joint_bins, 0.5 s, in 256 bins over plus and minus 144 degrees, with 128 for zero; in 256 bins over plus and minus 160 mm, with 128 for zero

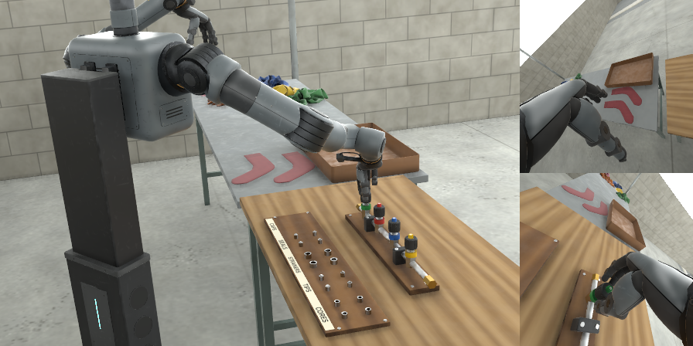R joints 17 60 -36 86 74 -38 -22, 572 -372 100, 0 -2 -100, 84 55 -1, 39, tips 17 19 123, 26 74 124, 6 74 125, -13 40 67. L joints 48 66 -19 123 63 -98 51, 560 230 531, 0 0 -100, -100 0 0, 96, tips 17 13 122, 29 -106 123, 6 -107 125, -18 -107 121. Torso joints 875. Base. Camera -1036 -1279 841, 73 59 -34, 61 -79 -7

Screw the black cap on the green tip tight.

145 117 128 99 147 96 70 69 127 134 128 128 123 128 128 125 127 128 128 128 128 128 128 128 128 128 128 255 128 128 128 128 128 128 128 128 128 128 128 128 128 128 128 128
